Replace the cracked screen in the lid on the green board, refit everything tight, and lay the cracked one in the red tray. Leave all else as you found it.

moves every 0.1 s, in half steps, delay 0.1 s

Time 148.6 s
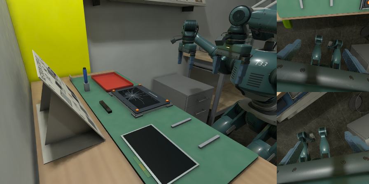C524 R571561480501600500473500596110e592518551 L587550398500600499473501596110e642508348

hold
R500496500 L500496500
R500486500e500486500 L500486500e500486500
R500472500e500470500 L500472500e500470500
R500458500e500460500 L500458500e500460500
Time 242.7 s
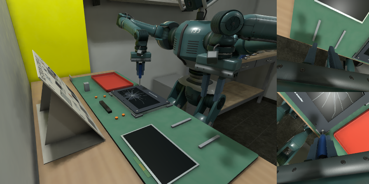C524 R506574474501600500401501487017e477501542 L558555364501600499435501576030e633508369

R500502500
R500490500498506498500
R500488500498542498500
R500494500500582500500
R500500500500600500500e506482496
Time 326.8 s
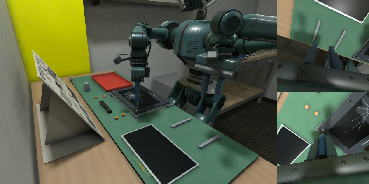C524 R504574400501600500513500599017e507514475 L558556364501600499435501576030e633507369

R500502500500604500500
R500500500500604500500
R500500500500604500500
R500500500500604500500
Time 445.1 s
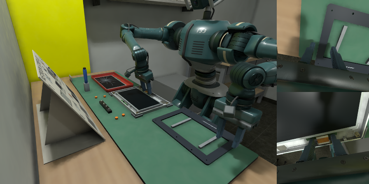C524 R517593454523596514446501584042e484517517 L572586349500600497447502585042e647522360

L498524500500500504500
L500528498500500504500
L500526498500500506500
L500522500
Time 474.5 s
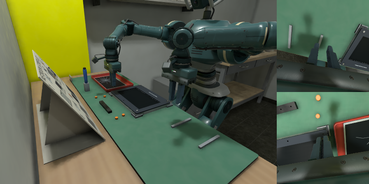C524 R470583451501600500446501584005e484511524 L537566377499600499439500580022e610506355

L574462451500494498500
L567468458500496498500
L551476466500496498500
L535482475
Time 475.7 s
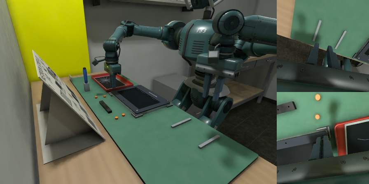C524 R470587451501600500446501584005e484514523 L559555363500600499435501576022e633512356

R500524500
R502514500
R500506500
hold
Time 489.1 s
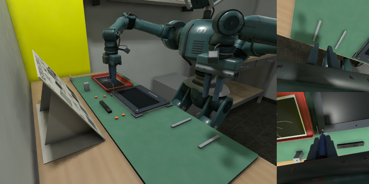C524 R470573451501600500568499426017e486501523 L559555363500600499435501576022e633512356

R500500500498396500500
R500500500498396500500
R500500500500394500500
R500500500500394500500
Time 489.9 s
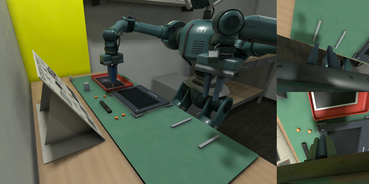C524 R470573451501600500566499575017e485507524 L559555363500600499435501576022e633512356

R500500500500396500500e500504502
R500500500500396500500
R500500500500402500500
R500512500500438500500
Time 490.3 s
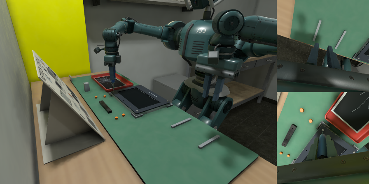C524 R470573451501600500496500600017e484509525 L559555363500600499435501576022e633512356

R500520500500486500500
R500514500500540500500
R500512500500584500500
R498512500500602500500e502490500
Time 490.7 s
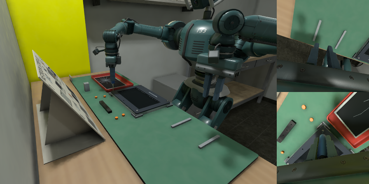C524 R470575451501600500508500600017e484509525 L559555363500600499435501576022e633512356

R498512500500606500500
R498512500500608500500
R498512500500606500500
R500512500500606500500
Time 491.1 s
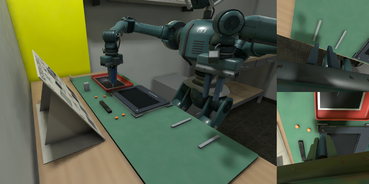C524 R470575451501600500582499558017e485507524 L559555363500600499435501576022e633512356

R500512500500608500500
R500512500500608500500
R500512500500606500500e504486498
R500512500500606500500
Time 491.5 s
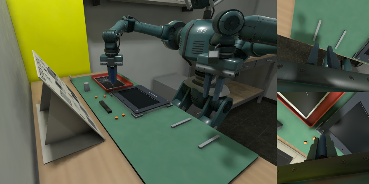C524 R470575451501600500599499483017e485505524 L559555364500600499435501576022e633512356

R500512500500608500500
R500512500500608500500
R500512500500606500500
R500512500500606500500
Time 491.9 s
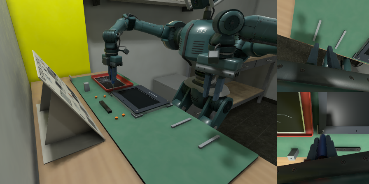C524 R470575451501600500557500418017e486502523 L559555363500600499435501576022e633512356

R500512500500608498500
R500512500500608498500e504488494
R500512500500606500500e506484492
R500510498500606500500e506484492
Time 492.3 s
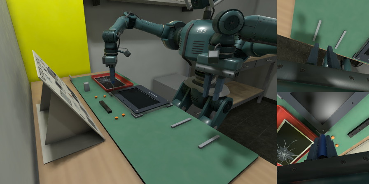C524 R470575451501600500492500400017e486500522 L559555364500600499435501576022e633512356

R500510498500608500500
R500510500500608500500
R500510500500608500500
R498510500500606500500
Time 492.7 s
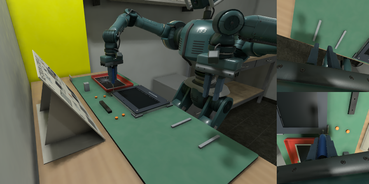C524 R470575451501600500418501443017e488496521 L559555363500600499435501576022e633512356

R498510500500600500500
R498510500500564500500
hold
hold
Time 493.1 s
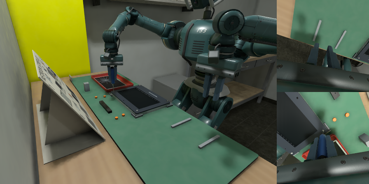C524 R470575451501600500401501486017e489494520 L559555363500600499435501576022e633512356

hold
R500500500
R500490500500494500500
R500488500500458500500
R500494500500418500500
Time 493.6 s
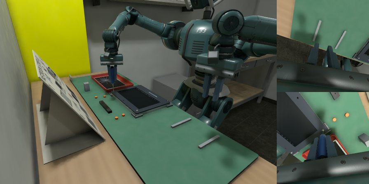C524 R470573451501600500404501474017e489494520 L559555363500600499435501576022e633512356

R500500500500400500500
R500500500500396500500
R500500500498396500500e496510506
R500502500498396500500
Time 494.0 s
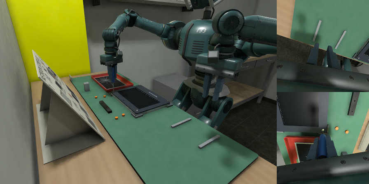C524 R470573451501600500449501414017e487497522 L559555363500600499435501576022e633512356

R500500500500396500500
R500500500500396500500
R500500498500396500500
R500500500500396500500
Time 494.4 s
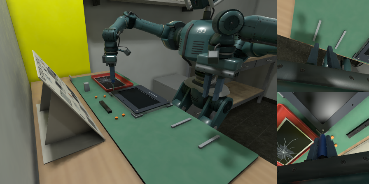C524 R470573451502600500525500403017e486501523 L559555363500600499435501576022e633512356

R500500500498396500500
R500500500498394500500e498504504
R500500500500394500500
R502500500500396502500
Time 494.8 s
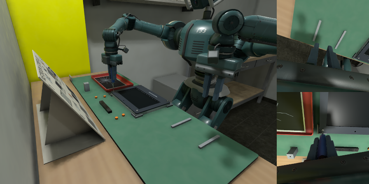C524 R470573451501600500581499441017e486503524 L558555363500600499435501576022e633512356

R500500500500396500500
R500500500500394500500
R500500500500396500500
R500500500500396500500
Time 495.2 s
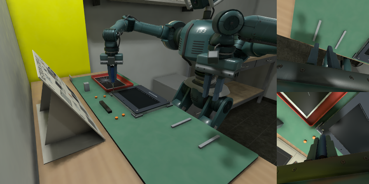C524 R470573451501600500599499516017e485505524 L559555363500600499435501576022e633512356

R500500500500396500500
R500500500500394500500e500502502
R502500500500396500500
R500500500500396500500
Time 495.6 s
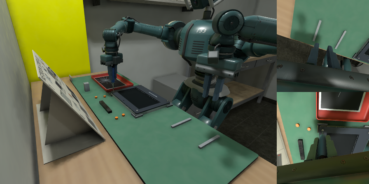C524 R470573451501600500559499581017e485507525 L559555363500600499435501576022e633512356

R500500500500394500500
R500502500500402500500
R500510500500440500500
R500520500500486500500
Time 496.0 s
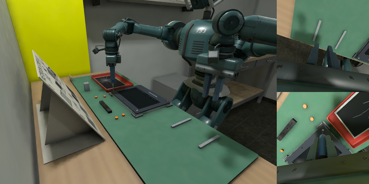C524 R470574451501600500490500599017e484509525 L559555363500600499435501576022e633512356

R500516500500540500500
R498508498500582500500e502490496
R498508498500602500500
R498508500500606500500
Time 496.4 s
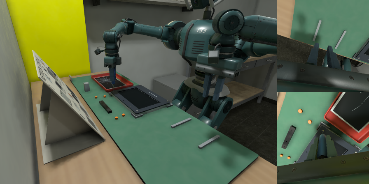C524 R470575451501600500536499593017e484509524 L559555363500600499435501576022e633512356

R498508500500606500500
R498508500500608500500
R498508500500608500500
R498508500500606500500
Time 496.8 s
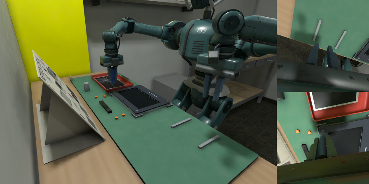C524 R470575451502600500591499540017e484508524 L559555363500600499435501576022e633512356

R498508500500606500500e502490498
R500508500500608502500e504484500
R500508500500608502500
R500508500502606500500
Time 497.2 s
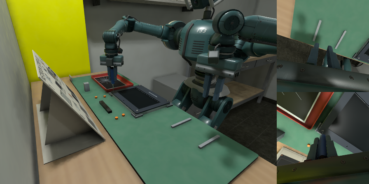C524 R470575451501600500596499473017e485506524 L559555363500600499435501576022e633512356

R500508500500606498500 L498500500
R500508500500606500500
R500508500500606500500
R500508500500608500500e504486494
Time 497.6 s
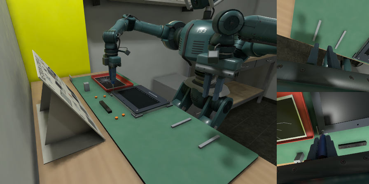C524 R470575451501600500540500408017e486503523 L559555364500600499435501576022e633512356

R500508500500608500500e504486494
R500508500500606500500e504486494
R500508500500606498500e506484494
R500508500500608498500e506486494
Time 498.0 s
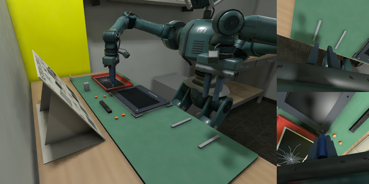C524 R470575451501600500463500407017e487499522 L559555364500600499435501576022e633512356

R500508500500606500500e504490494
R500508500500606500500
R500508500500608500500
R500508498500600500500
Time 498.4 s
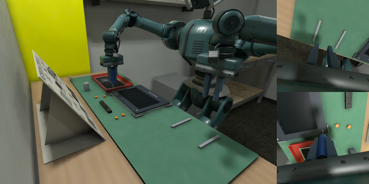C524 R470575451501600500412501452017e488497521 L559555364500600499435501576022e633512356

R500508498500562500500
R500508498500524500500
hold
hold
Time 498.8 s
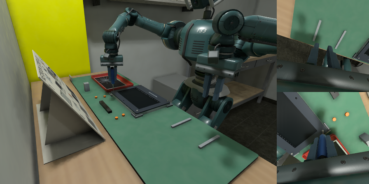C524 R470575451501600501401501487017e488495520 L559555364500600499435501576022e633512356

R500498500
R500490500498494500500
R500488500498456500500
R500494500500416500500
R500500500500400500500
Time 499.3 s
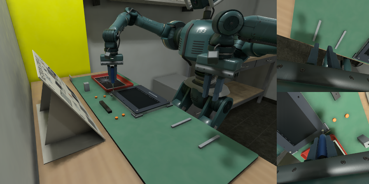C524 R470574451501600500404501474017e488495521 L559555363500600499435501576022e633512356

R500500500500398500500
R500500500500396500500
R500500500500394500500e496510502
R500500500500396500500
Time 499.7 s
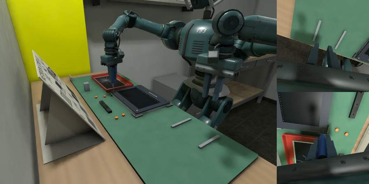C524 R470574451501600500449501414017e487499522 L558555363500600499435501576022e633512356

R500500500500396500500
R500500500500396500500
R500500500498394500500
R500500500498394500500
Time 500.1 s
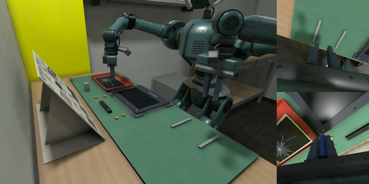C524 R470574451501600500534500406017e486503524 L558555363500600499435501576022e633512356

R502500500500396500500e498508500
R500500500500396500500
R500500498500396500500
R500500500500396500500
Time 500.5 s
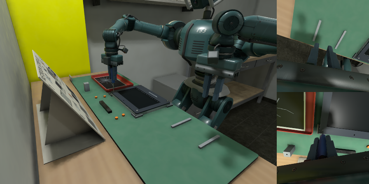C524 R470574451501600500591499458017e485505524 L559555363500600499435501576022e633512356

R500500500500394500500
R500500500500394500500e500502502
R500500500500396500500
R502500500500396500500
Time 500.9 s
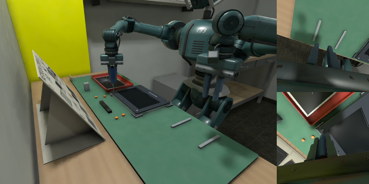C524 R470574451501600500594499535017e485507524 L558555363500600499435501576022e633512356

R500500500500396500500
R500500500500396500500
R500500500500396500500
R500500500500394500500
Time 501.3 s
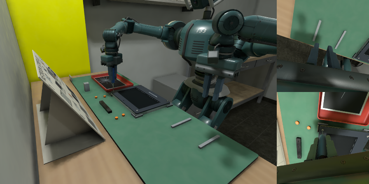C524 R470574451501600500551499586017e484509525 L558555363500600499435501576022e633512356

R500502500500402500500e500502502
R500512500500440500500
R500518500500486500500
R500516500500540500500
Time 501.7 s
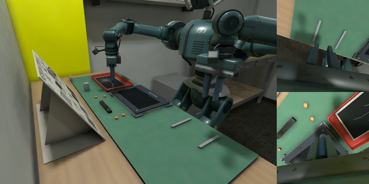C524 R470575451501600500488500599017e484510525 L559555363500600499435501576022e633512356

R500514500500582500500
R498514500500602498500
R498514500500606498500
R498514500500608500500
